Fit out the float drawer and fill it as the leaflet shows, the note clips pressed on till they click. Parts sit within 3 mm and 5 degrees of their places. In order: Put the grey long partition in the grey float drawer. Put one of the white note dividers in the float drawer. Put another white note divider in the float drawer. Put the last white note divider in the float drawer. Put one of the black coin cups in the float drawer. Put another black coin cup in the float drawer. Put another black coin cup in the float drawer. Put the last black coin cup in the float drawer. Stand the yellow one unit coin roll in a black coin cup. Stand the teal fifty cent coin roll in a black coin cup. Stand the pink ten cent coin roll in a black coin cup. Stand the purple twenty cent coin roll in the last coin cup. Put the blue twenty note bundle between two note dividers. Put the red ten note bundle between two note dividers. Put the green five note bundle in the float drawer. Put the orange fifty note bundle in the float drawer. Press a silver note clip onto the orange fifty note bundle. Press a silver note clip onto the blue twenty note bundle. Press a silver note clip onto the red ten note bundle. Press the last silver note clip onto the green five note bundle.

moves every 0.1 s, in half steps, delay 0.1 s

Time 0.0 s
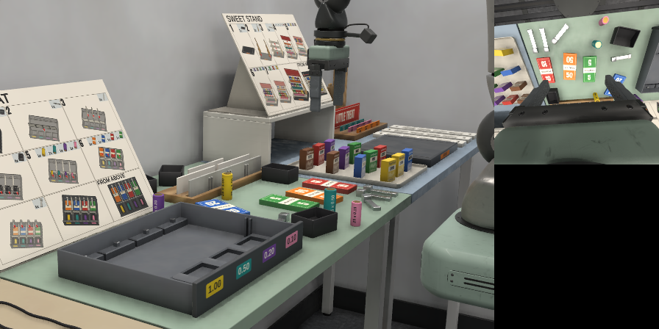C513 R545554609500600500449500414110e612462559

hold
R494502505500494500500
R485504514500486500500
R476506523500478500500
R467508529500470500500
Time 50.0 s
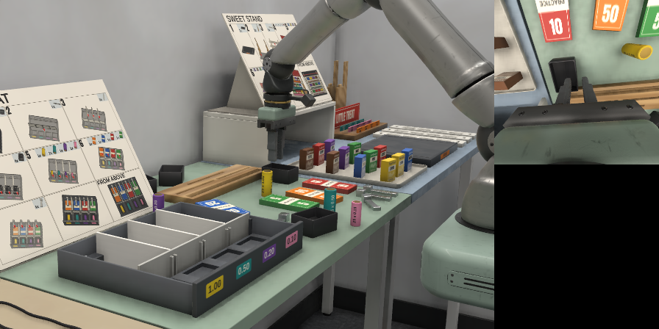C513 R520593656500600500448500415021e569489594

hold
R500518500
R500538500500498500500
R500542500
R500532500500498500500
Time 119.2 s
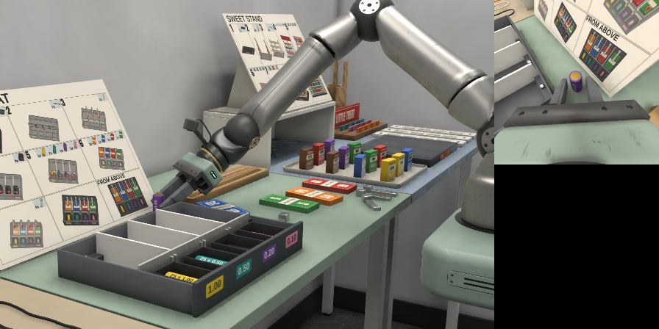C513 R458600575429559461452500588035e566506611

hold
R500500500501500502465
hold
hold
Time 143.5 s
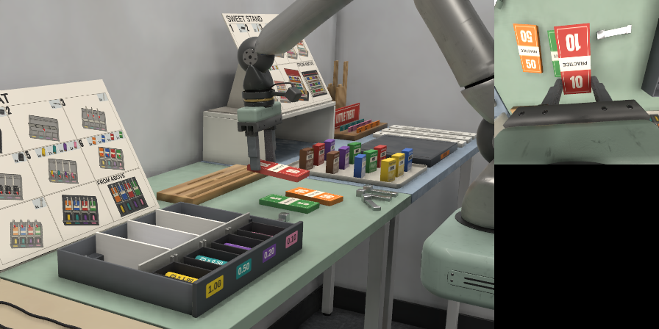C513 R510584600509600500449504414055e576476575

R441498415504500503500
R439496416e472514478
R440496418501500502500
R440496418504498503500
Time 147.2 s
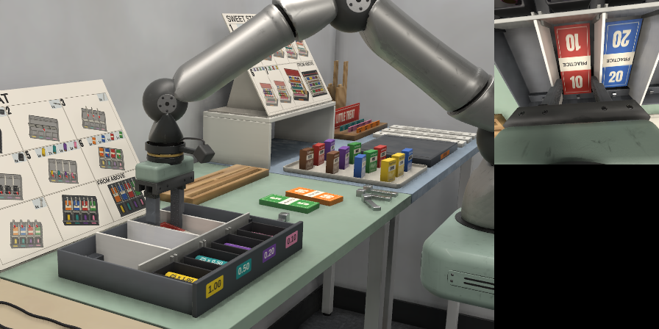C513 R466601537500600500450500414055e545499551

R500500500500500500514
hold
hold
R500500500500500500497
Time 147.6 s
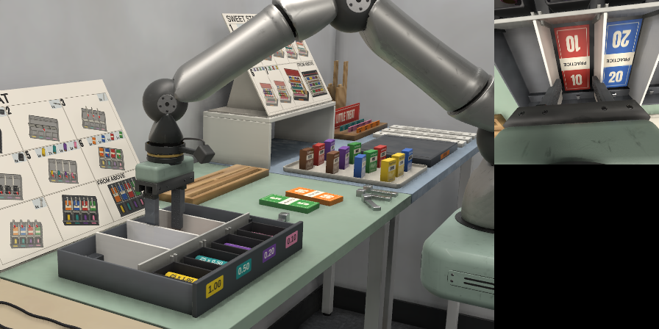C513 R466601537500600500450500414060e545499551

hold
hold
hold
hold
R500500500500500500494
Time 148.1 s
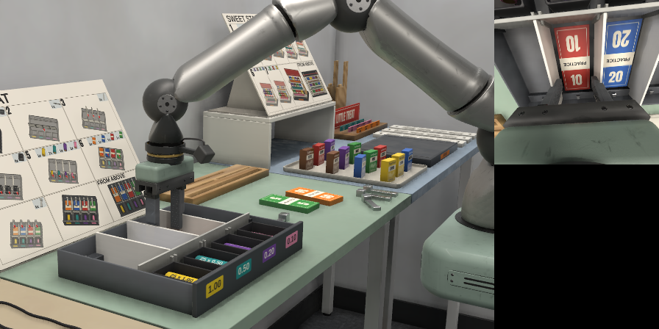C513 R466601537500600500450500414056e545499551

hold
hold
hold
R500486500
R500472500
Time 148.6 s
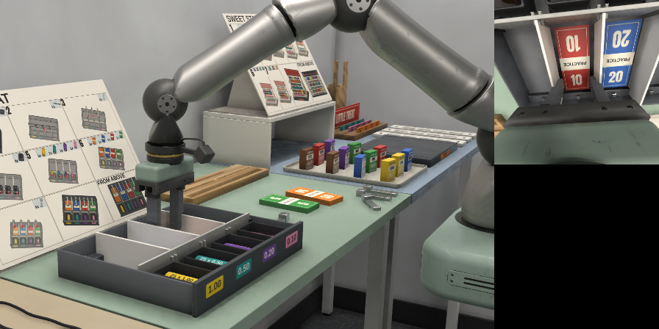C513 R466600537500600500450500414050e545499551

R500464500
R503462505
R521464530499502498500
R541468558498502496500
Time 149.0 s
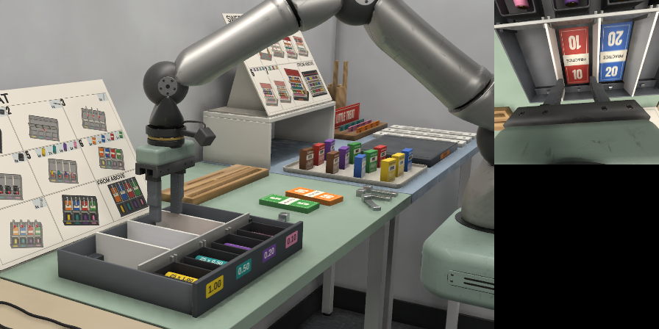C513 R467592538500600500450500414050e548496551

R554480576497502495500
R559490580497502495500
R561494584497500495500
R561496584497500495500
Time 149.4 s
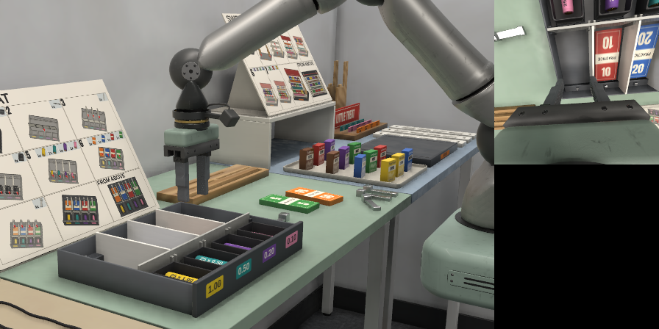C513 R478589552503600499448500414050e556488559

R561498584497502495500
R561500584497502495518
R561500584497502495500
R561500584497502495500
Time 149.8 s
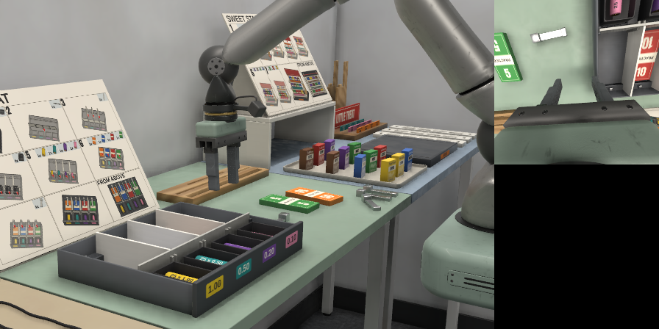C513 R493588574506600496448500415068e565482567

R561500584
R559502585498502496500
R559506585497502495500
R558512583497500495500
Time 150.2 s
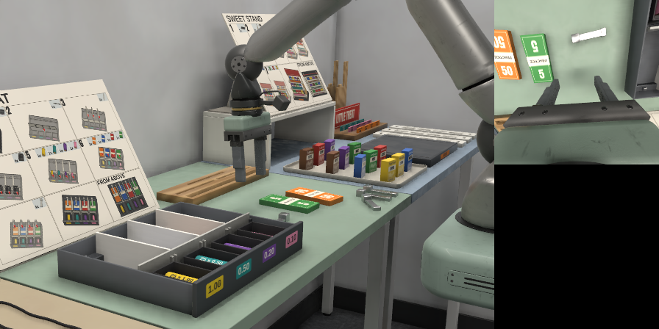C513 R506588593509599494446500416068e572479574

R554518574497500495500
R547526564498502496500
R532528542498502496500e503510530
R515526522
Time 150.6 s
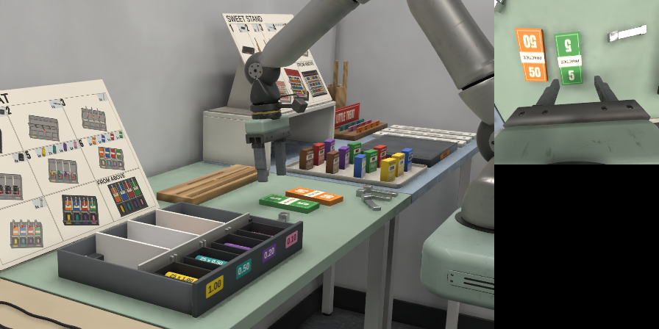C513 R517592607512599492446500416068e575479581

R504518509
hold
hold
hold
R499518498
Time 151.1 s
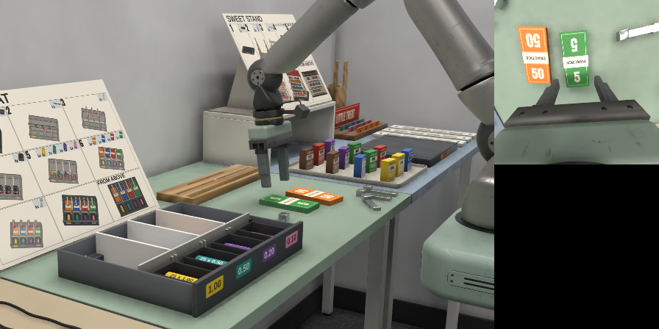C513 R519596610513599491446500416068e574481584

R499538498
R500542500
R500532500
R500520500
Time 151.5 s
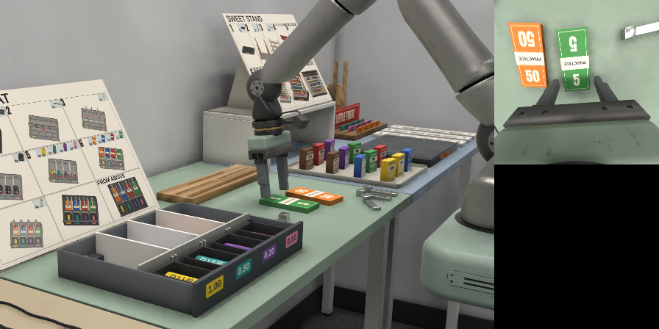C513 R519602610513599491446500416068e571483586

R500510500
hold
hold
R500500500500500500460
